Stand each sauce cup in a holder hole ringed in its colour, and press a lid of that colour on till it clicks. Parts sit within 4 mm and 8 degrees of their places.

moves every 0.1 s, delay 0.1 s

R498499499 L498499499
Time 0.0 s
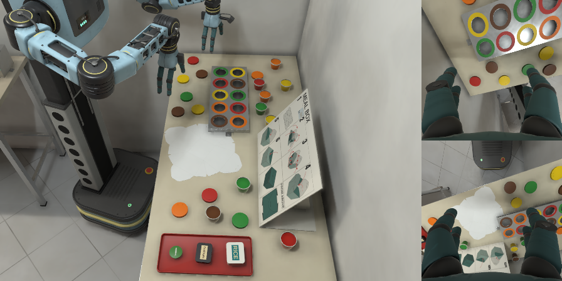C550 R466715506500600500531500595112t519434631i519566631m481566631r481434631e424659442 L502729590500600500468500405112t519566631i519434631m481434631r481566631e437700620

R493497493
R485494484
R476490471
R467487460
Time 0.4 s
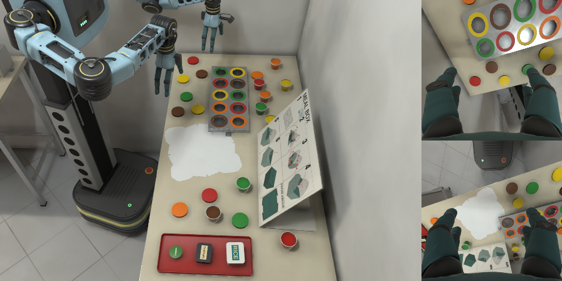C550 R463713503500600500531500595112t519434631i519566631m481566631r481434631e422659440 L502729590499600500468500405112t519566631i519434631m481434631r481566631e437700620

R462485454
R459484452
R460484452 L499499500
R460484452
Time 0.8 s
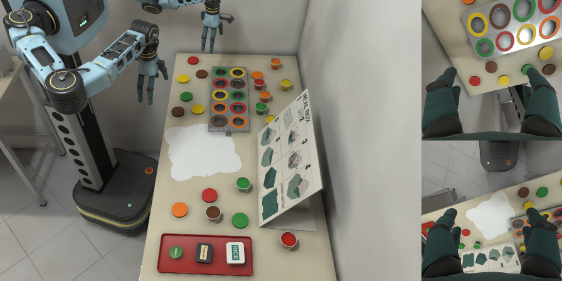C550 R450708487501600500531499595112t519434631i519566631m481566631r481434631e409656425 L502729590499600500468500405112t519566631i519434631m481434631r481566631e437700620

R460484452e442485470
R459484452
R459484452
R460484452
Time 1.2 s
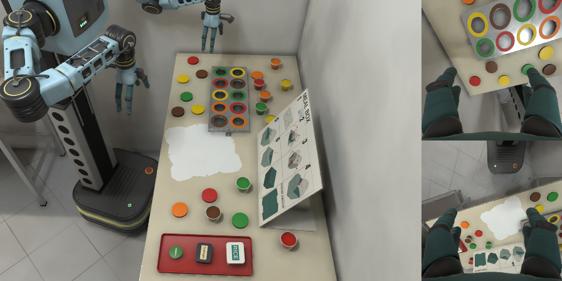C550 R437702469501600500531500595112t519434631i519566631m481566631r481434631e388652413 L502729590499600500468500405112t519566631i519434631m481434631r481566631e437700620

R460484452
R460484452
R460484453
R460483453
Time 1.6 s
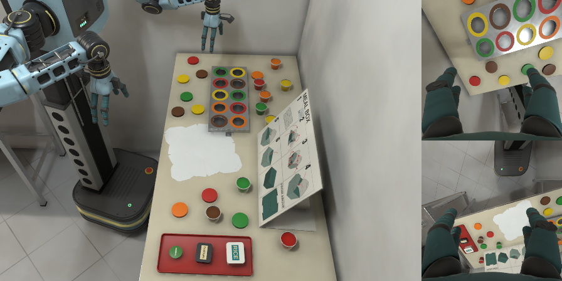C550 R423697451501600500531500595112t519434631i519566631m481566631r481434631e361648410 L502729590499600500468500405112t519566631i519434631m481434631r481566631e437700620

R460483453
R460484453
R463485457
R468487463
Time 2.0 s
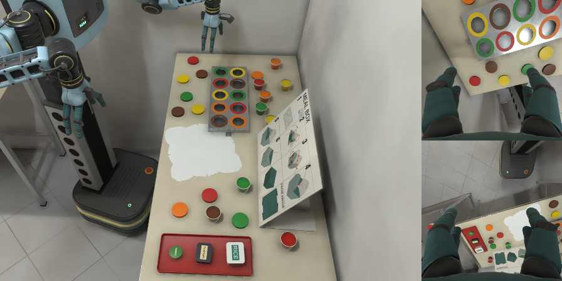C550 R409691434501600500531500595112t519434631i519566631m481566631r481434631e337645417 L502729590499600500468500405112t519566631i519434631m481434631r481566631e437700620

R478491474
hold
R496498496
hold
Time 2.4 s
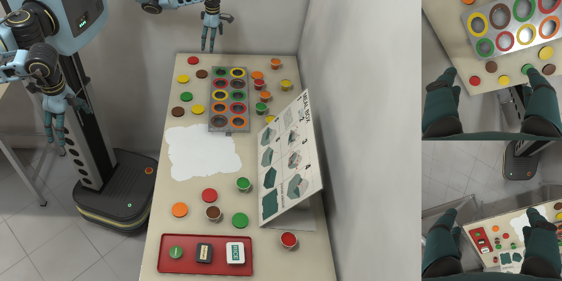C550 R402688426500600500531500595112t519434631i519566631m481566631r481434631e326644423 L502729590499600500468500405112t519566631i519434631m481434631r481566631e437700620

hold
hold
hold
hold
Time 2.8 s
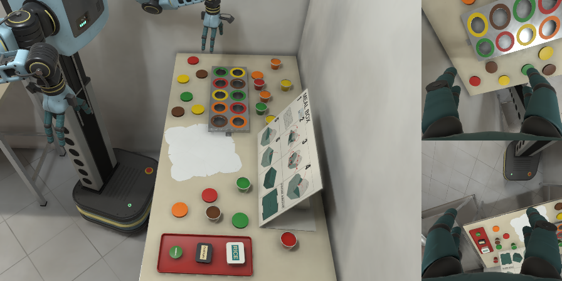C550 R402688426500600500531500595112t519434631i519566631m481566631r481434631e326644423 L502729590499600500468500405112t519566631i519434631m481434631r481566631e437700620

R498499501
hold
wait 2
B503500499
B510499495
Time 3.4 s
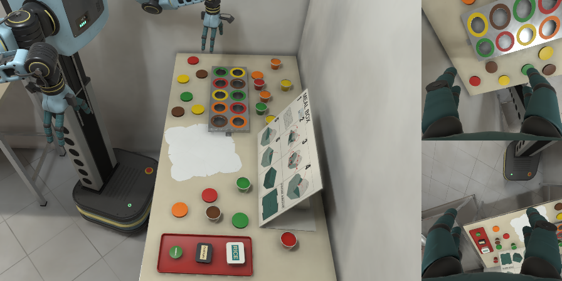C550 R402688426500600500531500595112t519434631i519566631m481566631r481434631e326644423 L502729590500600500468500405112t519566631i519434631m481434631r481566631e437700620

B519499490
B529498485
B537497480
B544496476
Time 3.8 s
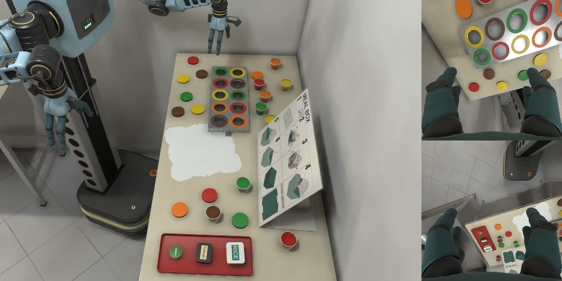C550 R405687422500600499535500594112t519434631i519566631m481566631r481434631e330644422 L512728582500600500465500406112t519566631i519434631m481434631r481566631e446700615

B550496474
B554496472
B555496471
B555495471
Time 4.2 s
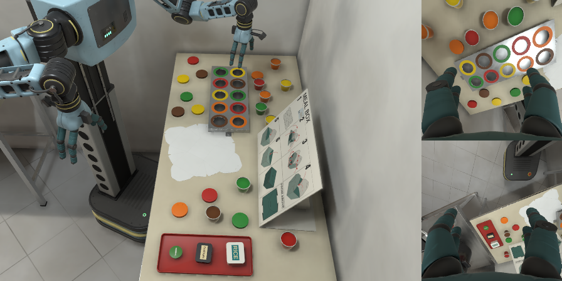C550 R417688409500600500542500591112t519434631i519566631m481566631r481434631e340644416 L536729560499600500457500410112t519566631i519434631m481434631r481566631e472700600

B555495472
B552496473
B546497475
B540497479
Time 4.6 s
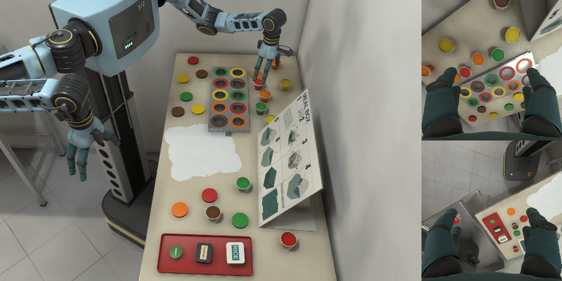C550 R428688396500600500550500587112t519434631i519566631m481566631r481434631e351644410 L559729536499600500450500414112t519566631i519434631m481434631r481566631e498700581

B533497483
B524498487
B514499492
hold
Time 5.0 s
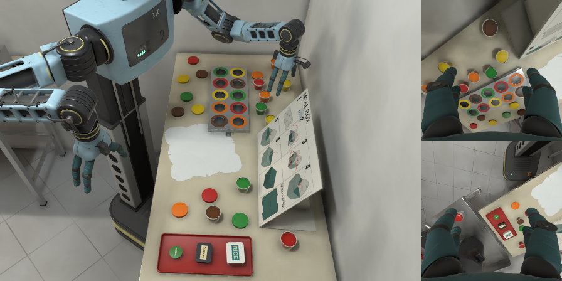C550 R433688388500600500554500584112t519434631i519566631m481566631r481434631e357644406 L570729521499600500446500416112t519566631i519434631m481434631r481566631e514700568

hold
hold
hold
hold
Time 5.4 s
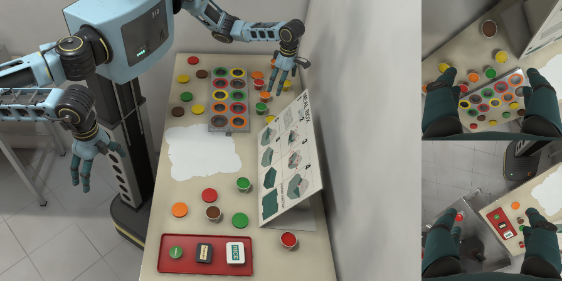C550 R432688388500600500554500584112t519434631i519566631m481566631r481434631e358644405 L570728522500600500446500416112t519566631i519434631m481434631r481566631e515700567

hold
hold
hold
hold
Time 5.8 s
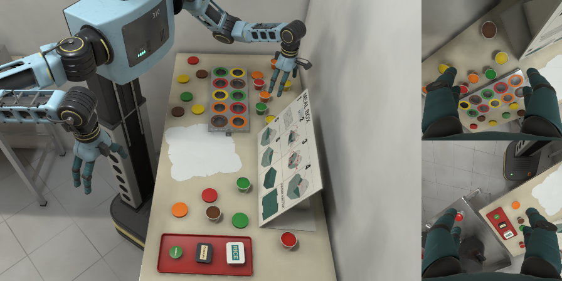C550 R433688387500600500554500584112t519434631i519566631m481566631r481434631e359644404 L571729521499600500445500416112t519566631i519434631m481434631r481566631e515700567

hold
hold
hold
Le502497503
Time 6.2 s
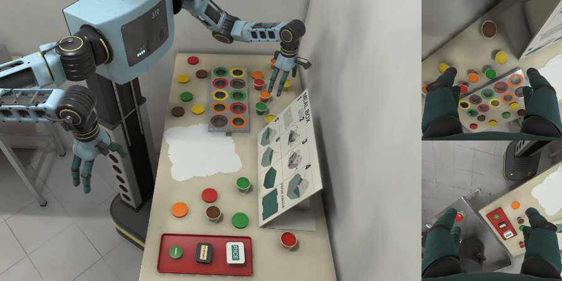C550 R432688388500600500554500584112t519434631i519566631m481566631r481434631e358644405 L570729521500600500446500416112t519566631i519434631m481434631r481566631e515700567

Le508486516
L499499501e516473528
Le520463534
Le521457533
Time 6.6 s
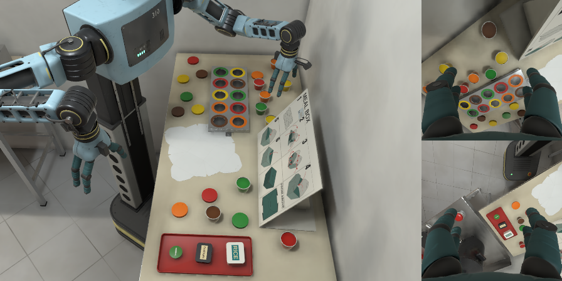C550 R432688388500600500554500584112t519434631i519566631m481566631r481434631e358644405 L571729521500600501445501416112t519566631i519434631m481434631r481566631e518696572

Le520455528
L499500501e518455522
Le516456517
Le514459512
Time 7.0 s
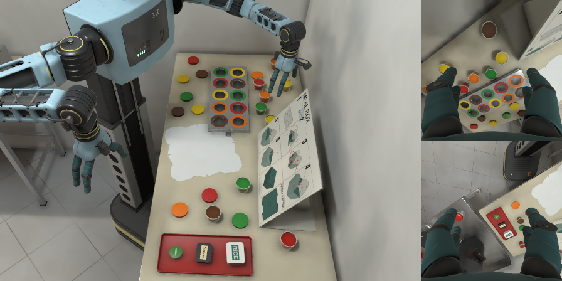C550 R432688388500600500554500584112t519434631i519566631m481566631r481434631e358644405 L571729521500600501445501416112t519566631i519434631m481434631r481566631e525681582

Le511463509
L499499502e509467506
Le508471503
Le507474501
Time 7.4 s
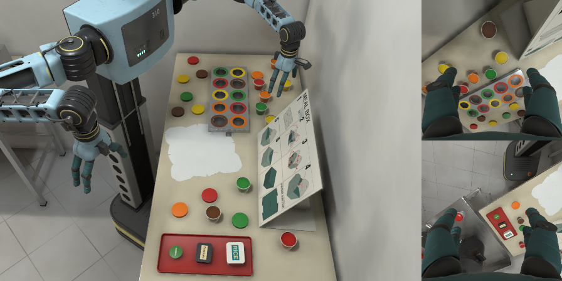C550 R432688388500600500554500584112t519434631i519566631m481566631r481434631e358644405 L570729521500600501446500416112t519566631i519434631m481434631r481566631e530667585

Le506476500
Le506478498
Le506478497
hold
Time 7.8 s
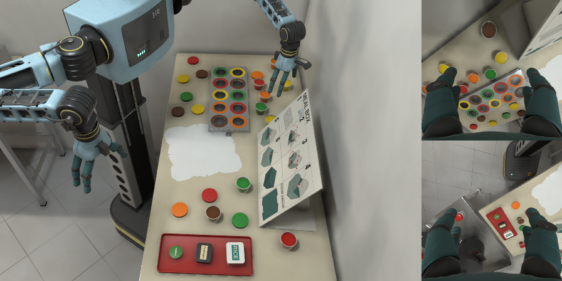C550 R432688388500600500554500584112t519434631i519566631m481566631r481434631e358644405 L571729521500600500446500416112t519566631i519434631m481434631r481566631e532658585

hold
hold
hold
L497511498500508500500t500498500i500502500m500502500r500497500
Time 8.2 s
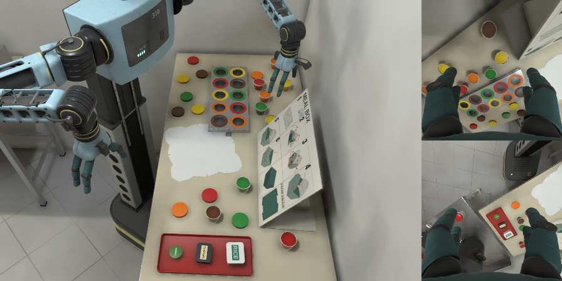C550 R432688388500600500554500584112t519434631i519566631m481566631r481434631e358644405 L571729521500600500446500416112t519566631i519434631m481434631r481566631e533654585

L494521494500516500500t500488500i500512500m500512500r500488500
L493525493500522499500t500488500i500512500m500512500r500488500e505504491
L494522494500523499500t500489500i500511500m500511500r500489500
L495519495500523500500t500489500i500511500m500511500r500489500
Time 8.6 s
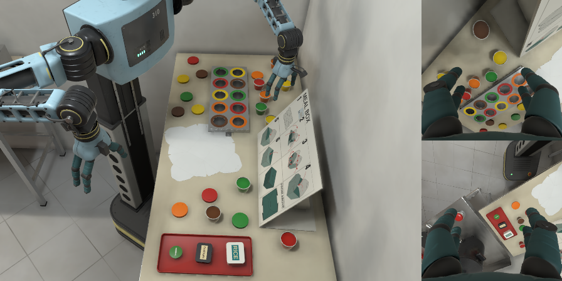C550 R432688388500600500554500584112t519434631i519566631m481566631r481434631e358644405 L569736519500600500431500428095t519555631i519444631m481444631r481556631e534656583

L496518495500522500500t500489500i500511500m500511500r500489500
L496518495499522500500t500489500i500511500m500511500r500489500
L496517496499522500500t500491500i500511500m500511500r500489500
L496518496500522500500t500492500i500512500m500512500r500488500
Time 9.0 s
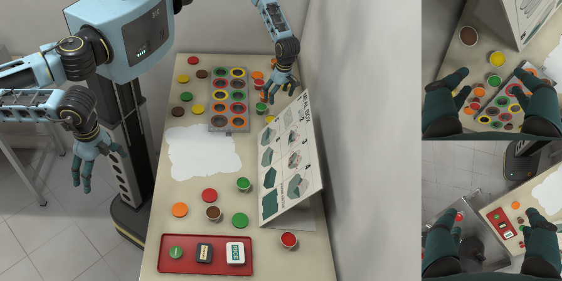C550 R432688388500600500554500584112t519434631i519566631m481566631r481434631e358644405 L568742517500600500413500450071t519543631i519456631m481456631r481544631e535658580

L496518496500522500500t500497500i500503500m500503500r500497500
L496518496500522500500t500491499i500513499m500513499r500487499
L496518497499522500500t500501500i500499500m500499500r500501500
L496518497499522499500
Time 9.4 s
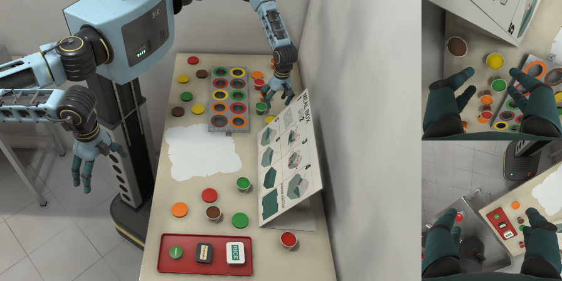C550 R432688388500600500554500584112t519434631i519566631m481566631r481434631e358644405 L567749515499600500403500477053t519535631i519466631m481466631r481534631e536660577

L496518497500522499500t500504500i500495500m500495500r500505500
L497518497500523500500
L498518498500522500500
L498521499500522500500e503506489
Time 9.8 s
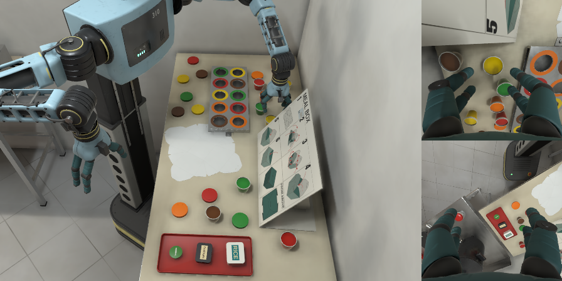C550 R432688388500600500554500584112t519434631i519566631m481566631r481434631e358644405 L566756514500600500400500505059t519538631i519462631m481462631r481538631e537663575

L498523500500521500500
L498519499499515500500
L498512500
L499505500
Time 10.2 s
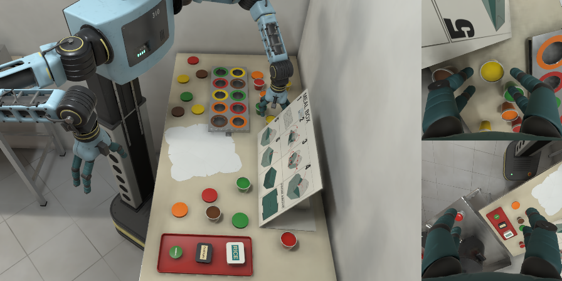C550 R432688388500600500554500584112t519434631i519566631m481566631r481434631e358644405 L565764514499600500404499527060t519538631i519462631m481462631r481538631e538666571

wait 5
L499499501
hold
hold
L498508500t500495500i500505500m500505500r500495500
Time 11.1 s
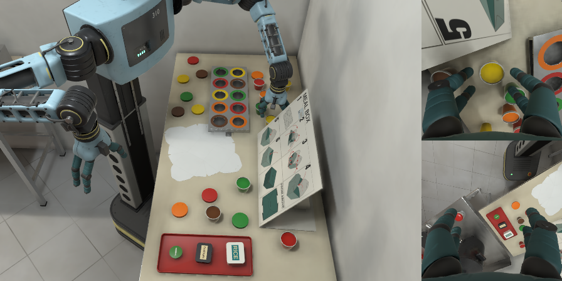C550 R432688388500600500554500584112t519434631i519566631m481566631r481434631e358644405 L565764514500600500404500528060t519538631i519462631m481462631r481538631e538666571

L498516500501500499500
L498520500t500495500r500495500
L499518500t500495500i500505500m500505500r500495500
L499511500t500495500i500505500m500505500r500495500
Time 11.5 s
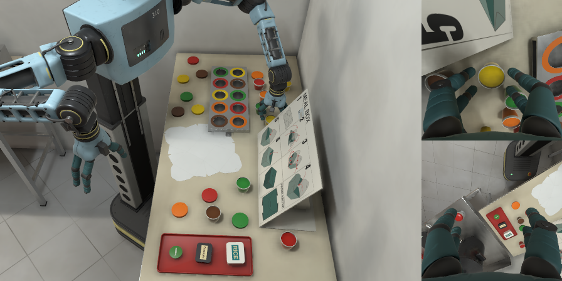C550 R432688388500600500554500584112t519434631i519566631m481566631r481434631e358644405 L565769513500600501404500528051t519534631i519466631m481466631r481534631e538668569

L499505500t500495500i500505500m500505500r500495500
Lt500495500i500505500m500505500r500495500
Lt500495500i500506500m500506500r500494500
Lt500495500i500506500m500506500r500494500
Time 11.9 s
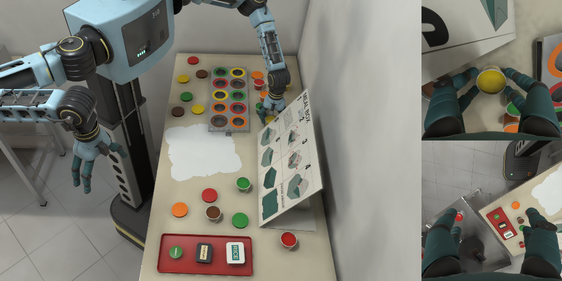C550 R432688388500600500554500584112t519434631i519566631m481566631r481434631e358644405 L565772513500600501404500528041t519528631i519471631m481471631r481529631e538670567

Lt500495500i500506500m500506500r500494500
Lt500497499i500505498m500505498r500495498
L500499501t500495498i500509497m500509497r500491497
L500495501
L499489501
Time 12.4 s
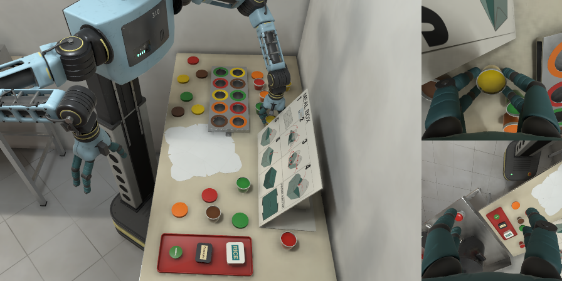C550 R432688388500600500554500584112t519434631i519566631m481566631r481434631e358644405 L565772513500600501404500528034t519525631i519474631m481474631r481526631e538670567

L498477502
L494468504500501500500
L486469511500508500500
L476477519500515500500
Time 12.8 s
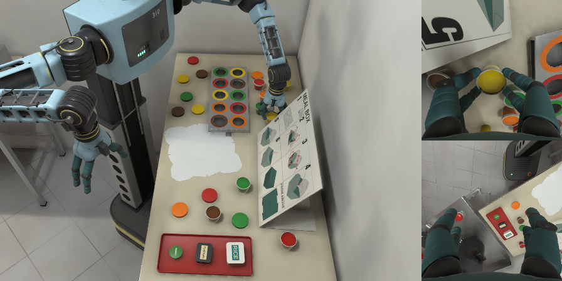C550 R432688388500600500554500584112t519434631i519566631m481566631r481434631e358644405 L564765514501600501404501528034t519524631i519474631m481475631r481525631e537667571

L469487524500521500500
L466494526500523501500
L465499527500523501500
L465500527500523501500
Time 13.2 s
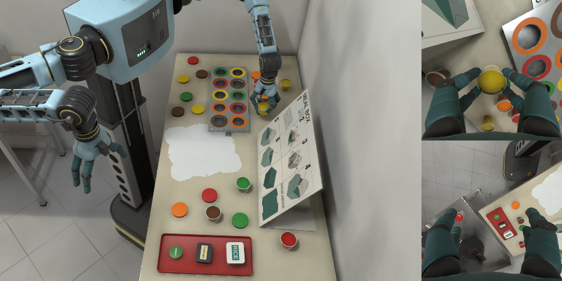C550 R432688388500600500554500584112t519434631i519566631m481566631r481434631e358644405 L555759521501600500413501549034t519524630i519474631m481475631r481525631e533662582

L465500527500523501500
L465500527500523500500
L465500527501523500500
L465500526501523500500
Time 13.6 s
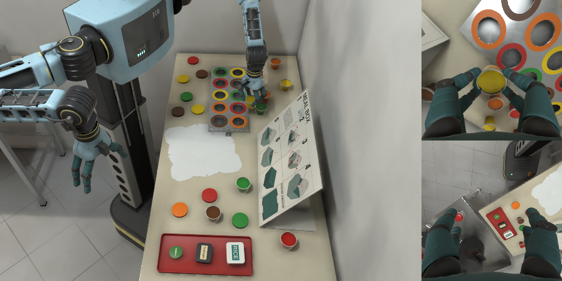C550 R432688388500600500554500584112t519434631i519566631m481566631r481434631e358644405 L542759531501600500431501572034t519524630i519474631m481475631r481525631e527659591

L465500526500523501500
L465500527500522501500
L465500527500522501500
L465500526500523500500
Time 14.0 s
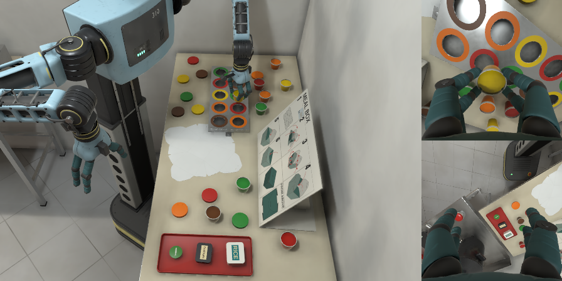C550 R432688388500600500554500584112t519434631i519566631m481566631r481434631e359644404 L529759540501600500454501589034t519524630i519474631m481475631r481525631e520656599

L465501526500523500500
L466504526501523500500
L472509522501522500500
L479513516500521501500
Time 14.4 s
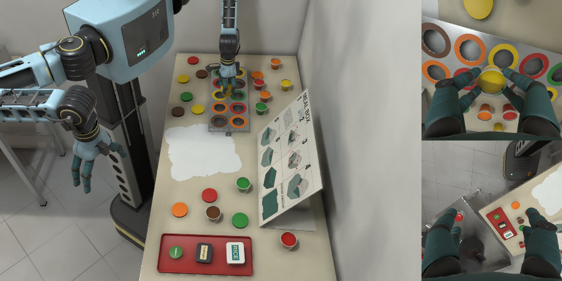C550 R432688388500600500554500584112t519434631i519566631m481566631r481434631e359644404 L517760549501600499482501598034t519524630i519474631m481475631r481525631e514652604

L488512509500515501500
L495509504
L498505501
L499502501
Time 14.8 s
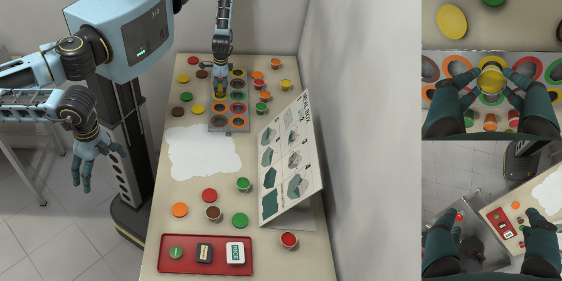C550 R432688388500600500554500584112t519434631i519566631m481566631r481434631e359644404 L511764553500600499502501600034t519524630i519474631m481475631r481525631e513652604

hold
hold
L501508501
L502517501
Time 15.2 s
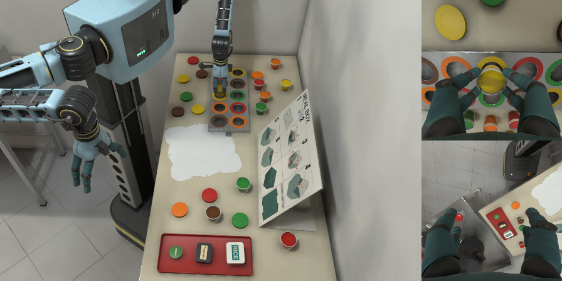C550 R432688388500600500554500584112t519434631i519566631m481566631r481434631e359644404 L511765554500600500502500600034t519524630i519474631m481475631r481525631e514652604

L501520500
L500516500
hold
L499503500
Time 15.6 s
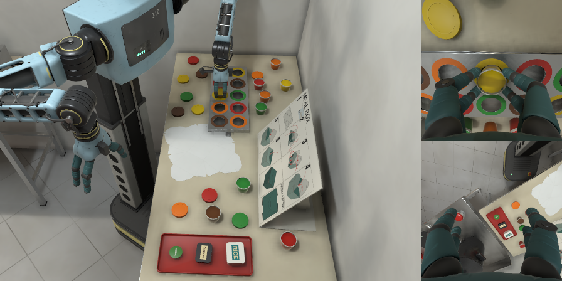C550 R432688388500600500554500584112t519434631i519566631m481566631r481434631e359644404 L511771554500600500502500600034t519524630i519474631m481475631r481525631e517656601

hold
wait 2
L500501501t500497500i500506499m500506499r500494499
Lt500499500i500502500m500502500r500498500
Lt500501500i500499500m500499500r500501500
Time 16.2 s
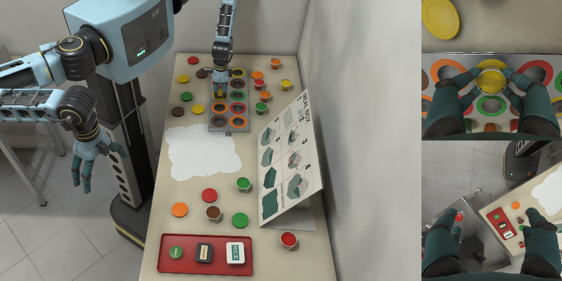C550 R432688388500600500554500584112t519434631i519566631m481566631r481434631e359644404 L511771554500600500502500600034t519525631i519474631m481475631r481526631e517657601

L500499501t500503500i500497500m500497500r500503500
L500495501t500505500i500495500m500495500r500505500
L500490500t500513500i500487500m500487500r500513500
L503484500t500511500i500490500m500489500r500511500
L508479499m500493500r500507500
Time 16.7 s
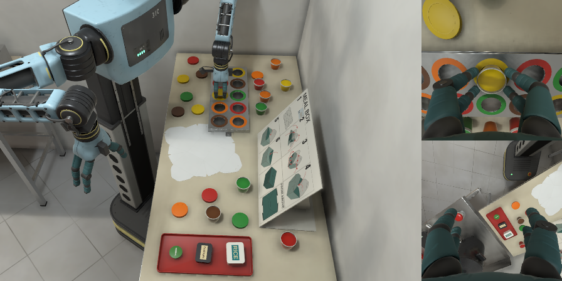C550 R432688388500600500554500584112t519434631i519566631m481566631r481434631e359644404 L512770554500600500502500600045t519531631i519469631m481469631r481531631e516656602

L526480498
L545485495
L558492492
L563496488
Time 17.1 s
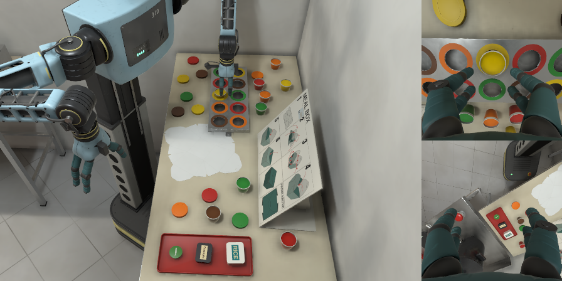C550 R432688388500600500554500584112t519434631i519566631m481566631r481434631e359644404 L520763553500600500502500600060t519538631i519462631m481462631r481538631e514652604

L563499483
L562499479
L559499474e528511473
L556499470e529512468
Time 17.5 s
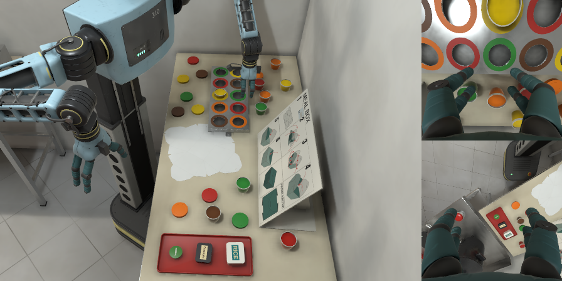C550 R432688388500600500554500584112t519434631i519566631m481566631r481434631e359644405 L543762548499600500502500600060t519538631i519462631m481462631r481538631e520655599

L555499466499500497500e528510466
L552499463498500497500
L550499460497500496500
L549499459497500496500
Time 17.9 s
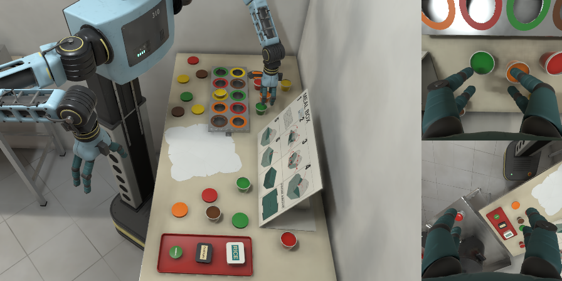C550 R432688388500600500554500584112t519434631i519566631m481566631r481434631e359644404 L563762536501600498502502600060t519538631i519462631m481462631r481538631e531660587

L548500459496500496500
L546501460497500496500
L537502467
L526503476499500498500
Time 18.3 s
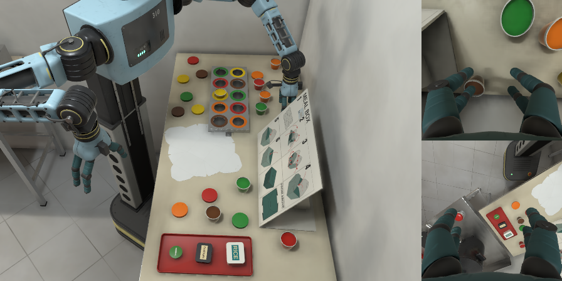C550 R432688388500600500554500584112t519434631i519566631m481566631r481434631e358644405 L582762521504600494502505600060t519538631i519462631m481462631r481538631e538665572

L515504486
L507505494
hold
hold
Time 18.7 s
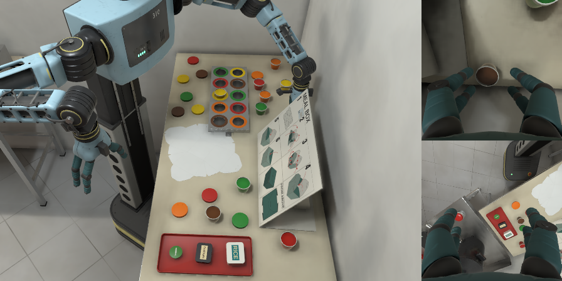C550 R432688388500600500554500584112t519434631i519566631m481566631r481434631e358644405 L590764514505600494502506600060t519538631i519462631m481462631r481538631e540668563

hold
hold
L503504496
L505509492
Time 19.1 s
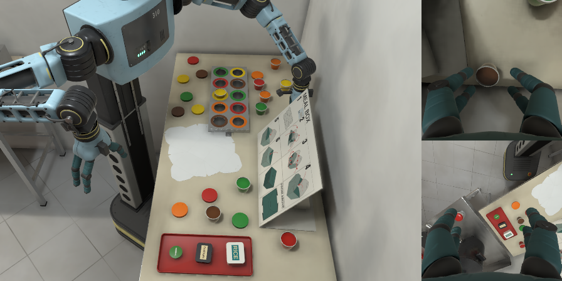C550 R432688388500600500554500584112t519434631i519566631m481566631r481434631e358644405 L590764514506600494502506600060t519538631i519462631m481462631r481538631e540669562

L504513492
L502515496
L500516499
L499515501
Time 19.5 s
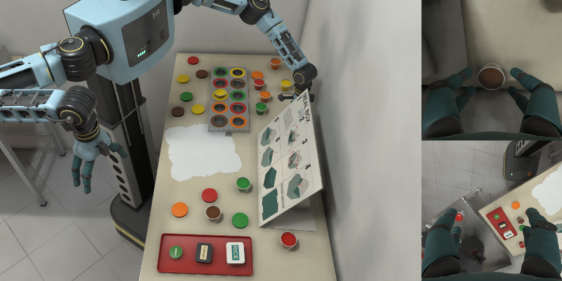C550 R432688388500600500554500584112t519434631i519566631m481566631r481434631e358644405 L591769511506600494502506600060t519538631i519462631m481462631r481538631e539672557

L499510501
L499505501
hold
hold
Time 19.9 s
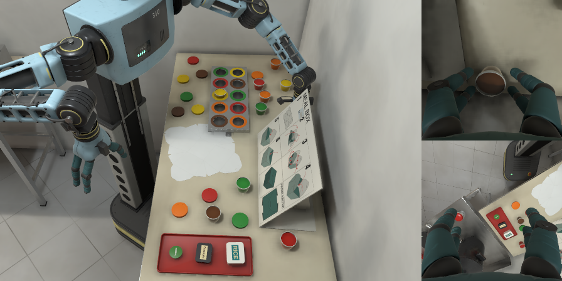C550 R432688388500600500554500584112t519434631i519566631m481566631r481434631e358644405 L591773511506600494502506600060t519538631i519462631m481462631r481538631e539675555

hold
Lt500495500i500505500m500505500r500495500
L499499501
Lt500495500i500505500m500505500r500495500
Lt500495500i500505500m500505500r500495500
Lt500495500i500505500m500505500r500495500
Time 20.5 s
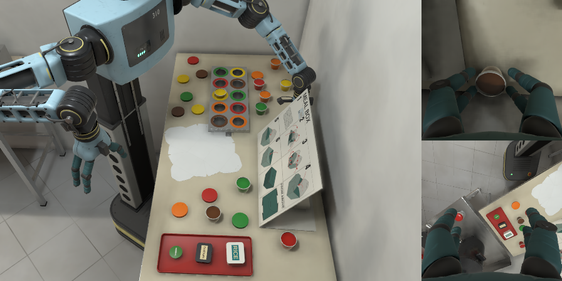C550 R432688388500600500554500584112t519434631i519566631m481566631r481434631e358644405 L591773511506600494502506600051t519534631i519466631m481466631r481534631e539675555

Lt500495500i500505500m500505500r500495500
Lt500495500i500505500m500505500r500495500
Lt500495500i500505500m500505500r500495500
Lt500495500i500505500m500505500r500495500
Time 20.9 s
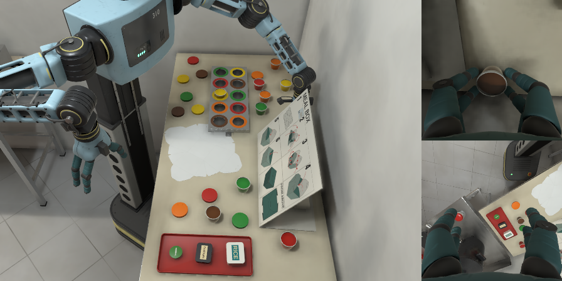C550 R432688388500600500554500584112t519434631i519566631m481566631r481434631e358644405 L591773511506600494502506600041t519528631i519471631m481471631r481529631e539675555

Lt500496500i500505500m500500499r500499500
Lt500501500i500502500m500499500r500501500
Lt500498500i500505499m500506499r500494499
Lt500497499i500506498m500508499r500492498
